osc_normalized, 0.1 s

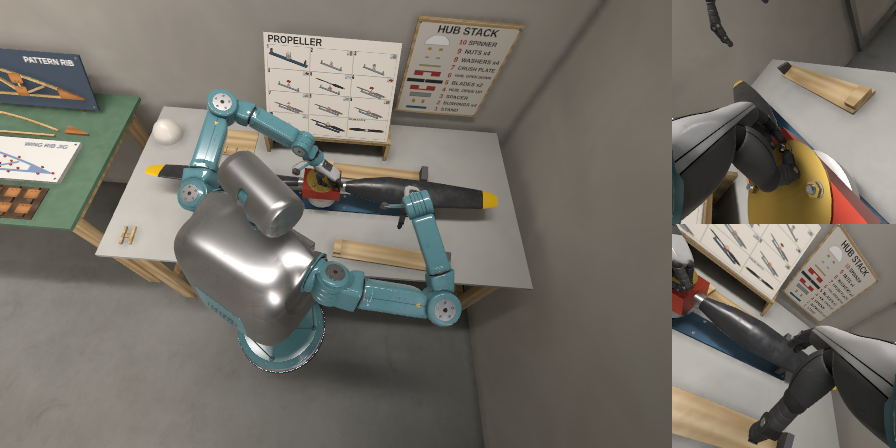R 451 -289 293, 0 0 -100, 97 26 0, 96, tips 15 -22 118, 21 115 118, 4 117 120. L 456 14 168, 1 1 -100, -31 95 1, 8, tips 18 -31 107, 18 -63 108, 6 -43 73. Base. Camera -155 -367 1199, 42 23 -88, 55 -83 4

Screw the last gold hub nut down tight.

[0.000, 0.000, 0.000, 0.000, 0.000, 0.000, -1.00, 0.000, 0.000, 0.000, 0.000, 0.000, 0.000, 0.000, 0.000, 0.000, -0.004, 0.002, 0.000, 0.011, -0.001, 0.184, 0.85, 0.000, 0.000, 0.000, 0.000, 0.000, 0.000, 0.000, 0.000, 0.000, 0.000, 0.000, 0.000]
